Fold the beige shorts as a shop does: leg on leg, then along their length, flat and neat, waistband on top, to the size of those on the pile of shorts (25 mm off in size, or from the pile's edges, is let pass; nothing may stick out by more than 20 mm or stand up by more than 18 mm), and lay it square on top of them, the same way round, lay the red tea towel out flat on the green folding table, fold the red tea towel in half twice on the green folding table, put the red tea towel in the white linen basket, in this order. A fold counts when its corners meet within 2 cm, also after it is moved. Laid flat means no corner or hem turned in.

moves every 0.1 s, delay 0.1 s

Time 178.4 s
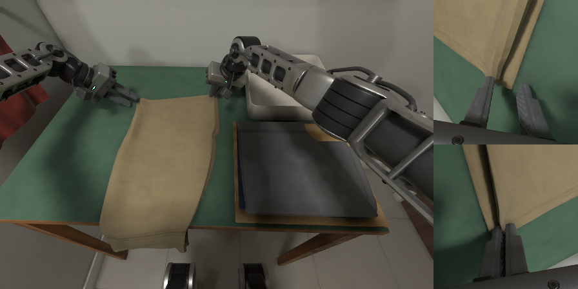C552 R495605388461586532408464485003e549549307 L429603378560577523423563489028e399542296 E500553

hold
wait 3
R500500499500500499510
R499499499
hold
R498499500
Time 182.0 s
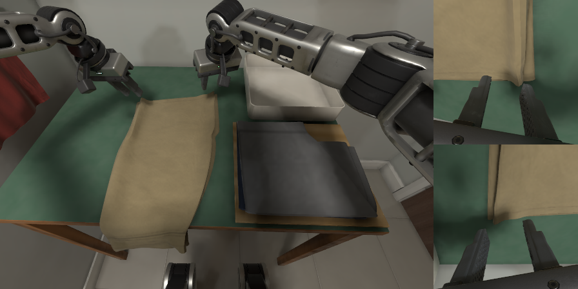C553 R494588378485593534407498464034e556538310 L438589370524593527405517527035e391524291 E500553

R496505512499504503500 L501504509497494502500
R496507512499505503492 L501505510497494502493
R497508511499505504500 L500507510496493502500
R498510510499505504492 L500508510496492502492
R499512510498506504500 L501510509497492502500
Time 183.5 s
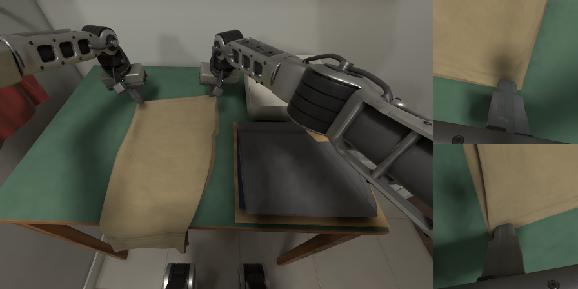C552 R494606389478592533403483484000e537544307 L434607381509598518401510495000e410532304 E500553

R501501500 L497502500
hold
hold
R500494499 L500491499
R500487498500500500510 L500482497500500500510
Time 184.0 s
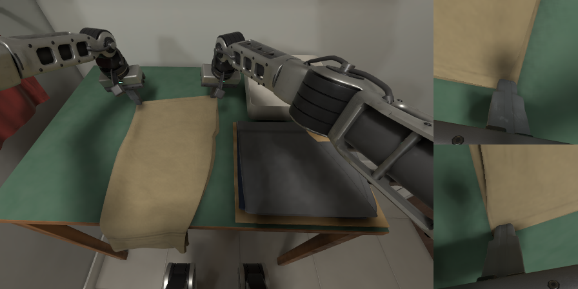C552 R495607389478592533403483484000e538544307 L433607380509598518401510495000e410533304 E500553

R501482496501498499508 L501478496502503499509
R500481494501496497507 L502481494503507499513
R499481492501494496500 L502481492504510498500
R498480489502493495514 L503481490505511498513
R499481485502493495500 L505482488505511498500
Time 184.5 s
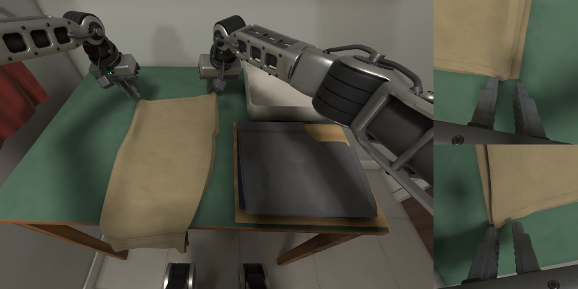C553 R495597386480592533403488477028e546542309 L434596377514597522401512506029e403527300 E500553

R498484483502493495510 L507484487505510498509
R498486483502493495500 L507489486505510498500
R497489482501494495506 L507492486505509498506e486493488
R497493483501495496500 L507495488504508499500
R498495486501496497500 L506497489502506499500
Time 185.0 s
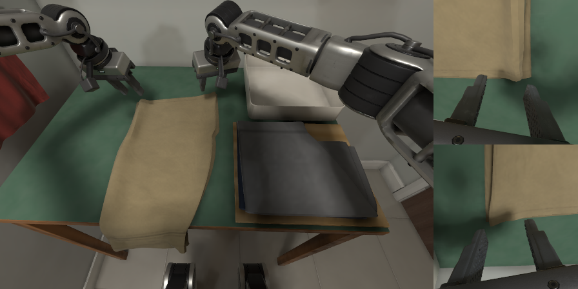C552 R493589377485593535406498465044e555538310 L437589370521594528404514526044e393523293 E500553

R499497492 L503499493501503499500
R500499497500499500500 L501500498
hold
hold
B499500500
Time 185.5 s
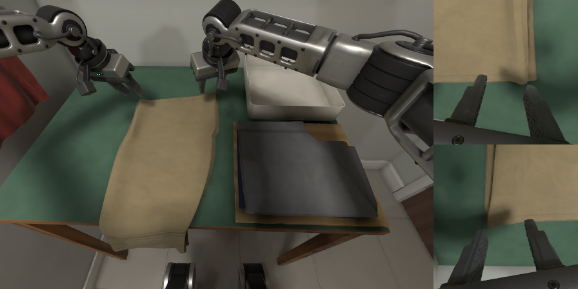C553 R493587373486593535407500462044e558538310 L439588368523593529406514530044e391522291 E500553

B492500500
B479500500
B465500500
B453500500
B445500500
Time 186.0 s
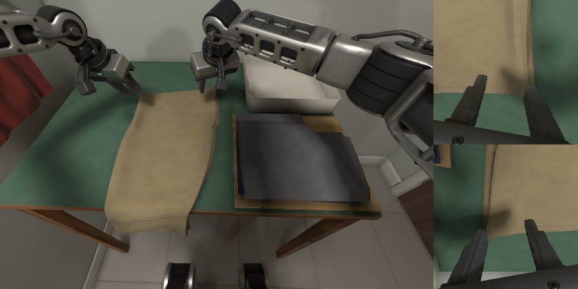C553 R493588373486593535407500462044e558538312 L439589368523593528406514530044e391522293 E500553

B441500500
B441500500
B444500500
B452500500
B463500500
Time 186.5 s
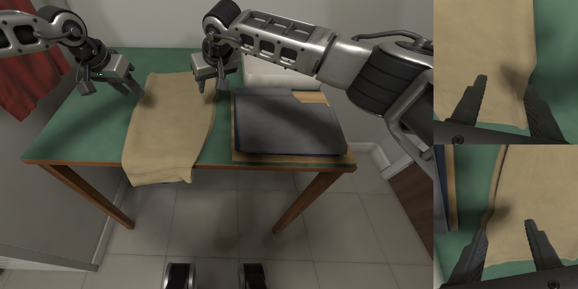C552 R493587374486593535407500462044e558538313 L439588368523593529406514530044e391523294 E500553

B476500500
B489500500
hold
hold
hold
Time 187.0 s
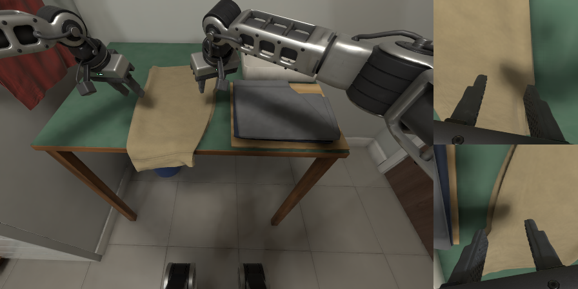C553 R493587373486593535407500462044e558538309 L439589368523593529406514530044e391522290 E500553

hold
R499500500
hold
hold
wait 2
R497502498500498502500
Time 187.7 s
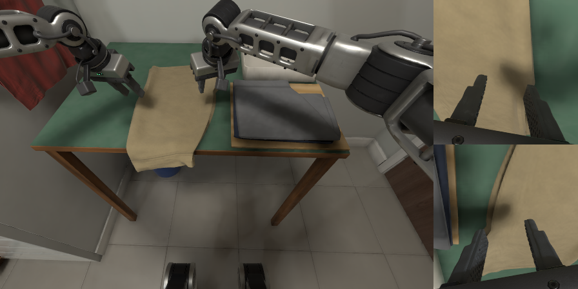C552 R493588374486593535407500462044e558538310 L439589368523593529406514530044e391522291 E500553

R492505493499496505500
R486508488498493508500e508504499
R481509483497491511500e511504498
R477510476496489515500e516508496
R473511469496487519500e519511495
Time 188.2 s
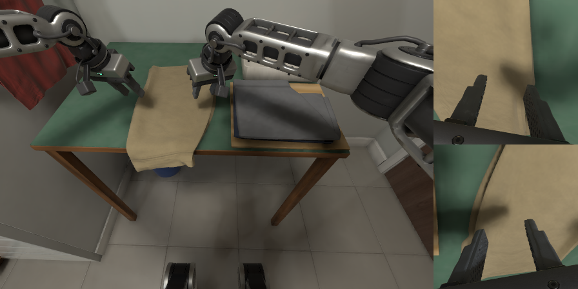C553 R487590369472591530412488454044e561540309 L439588368523593529406514530044e391522291 E500553

R472508463495487522500e521512494
R472504457494489525500e524513492
R474498453494491528500e526514490
R478493452493494529500e527515488
R484487453491498529500e527516486
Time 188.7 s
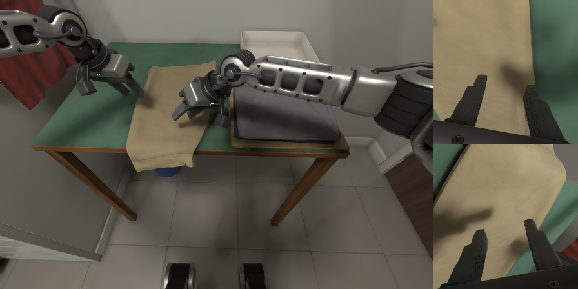C553 R472594348431572513437450440044e573546305 L439589368523593529406514530044e391522291 E500553

R491483457490503529500e529514484
R498481463490508528500e528512483
R505482471489512525500e527513481
R512486478488515520500e526512480
R518492484487518516500e525510480
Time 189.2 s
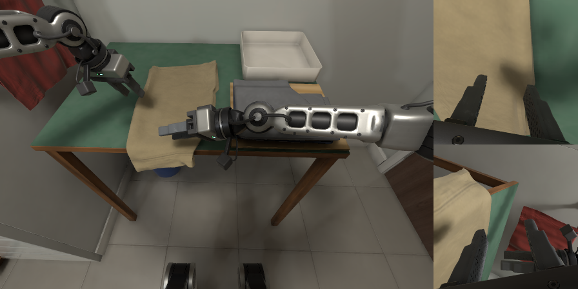C552 R469585326405530512468416456044e588553297 L439589368523593529406514530044e391523291 E500553

R523497488486520512500e523509479
R526504491486520507500e521507480
R526509492487518503500e518505482
R525512492488517500500e515504484
R524513492489515498500
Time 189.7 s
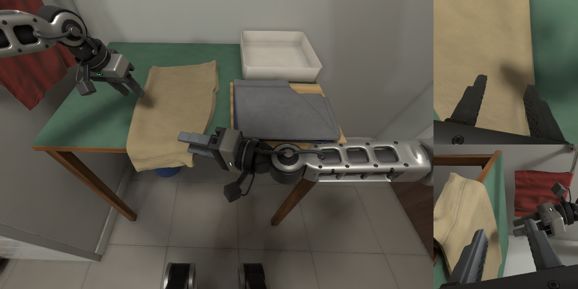C552 R481585319410518540475404488044e600556286 L439588368523593529406514530044e391522291 E500553

R521513492490512498500
R516511493492508498500
R511508495495505498500e505501493
R505504497498503498500e503502496
R502501499
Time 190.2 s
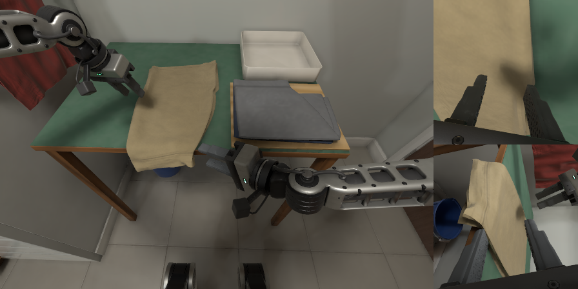C553 R491591315421529553471405509044e605557280 L439589368523593529406514530044e391522291 E500553

R500499500500500500500
hold
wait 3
R500500501
hold
hold
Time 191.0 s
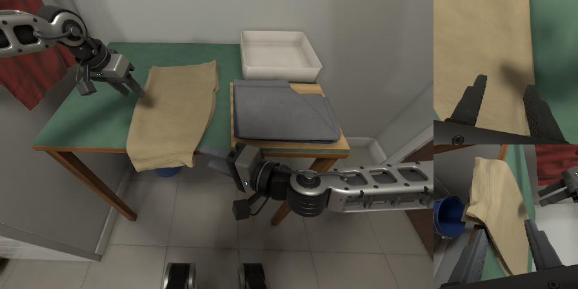C552 R492591315421530554471405510044e605557280 L439589368523593529406514530044e391522291 E500553

hold
L500499499499499497500
R500501500501500500500 L499499497498497494500
R500502500 L498499496497496493500
R500503500501500500503 L499499496496496493503
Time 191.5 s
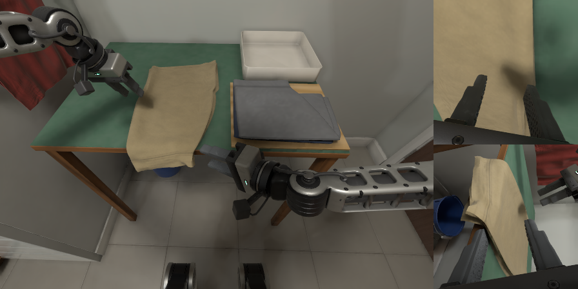C552 R492591315421530554471405510044e605557280 L438588367527592528406520527044e390523290 E500553

R500503500 L500499496496496492500
R500503500501500500500 L499499495497496491500
R499502500 L498498495496496491500
R499502500501500500500 L499498495496496491500
R500503501502500500500 L499498495496495490500
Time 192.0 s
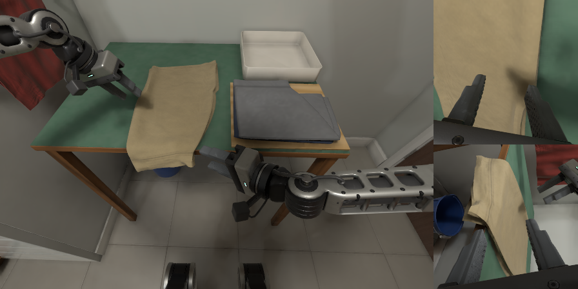C552 R492593315421529555471405508047e605559279 L438587365540589523409536518047e387525287 E500553

R500503500 L499499494495495489500
R500503500501500500503 L499498494495494489503
R500503500501500500504 L499498493495494489500
R500503500502500500500 L499497493496495488500
R500504500502500500500 L498498493495495488500
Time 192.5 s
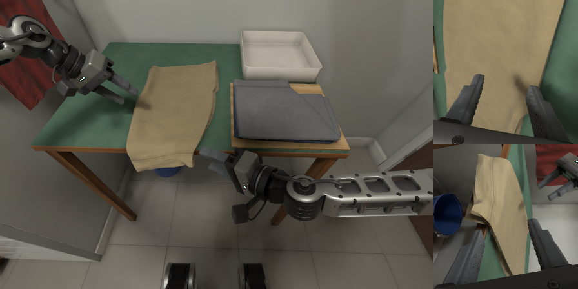C552 R492594315421527555471405505051e604560278 L437586361555581521417555504050e384529283 E500553

R500504501502500500500 L498497494495494488500
R500503501 L498498493494493487503
R499503500501500500500 L499497492494493487500
R499504500502500500504 L498497492494494487500
R500504500502500500500 L498497492494494486500
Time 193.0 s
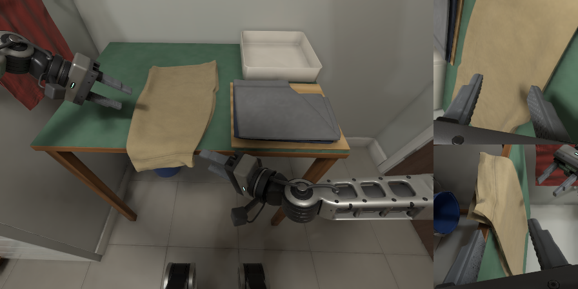C552 R492596316421526556471404502051e604563277 L436585357570568521433573488053e380532278 E500553

R500504500502500500504 L498498492494493486500
R500504500502500500500 L498497492494493486500
R500504501502500500500 L497497491494493485504
R500504501502500500500 L497496491494492485500
R499504500502500500503 L497497491494492485500
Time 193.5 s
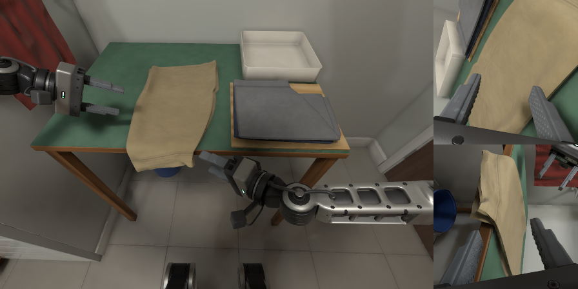C553 R491599316421523557471404499057e603565275 L435583352584549524457586471057e377536272 E500553

R499504500502500500500 L497496491494493485500
R500504501502500500500 L497497491493493485503
R500504501502500500500 L497497491493493484500
R500504501502500500503 L497497490494492484500
R499504500502500499500 L496496490494492484500
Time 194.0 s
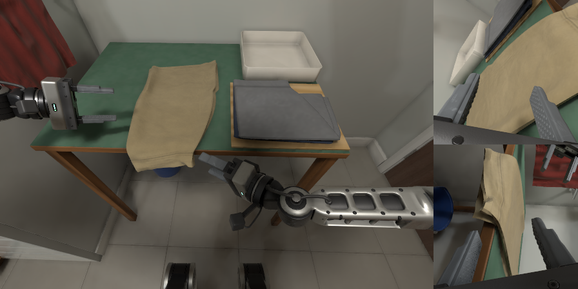C553 R491601316421521558471405495063e603568274 L433582348591527532488589456060e374539264 E500553

R499504500502500499500 L496497491493492484503
R499505501502500500500 L496497491493493484500
R500504501502500500503 L495497490493493484500
R500504500502500500500 L495497490493492484500
R500504500502500500500 L495497491494492485503
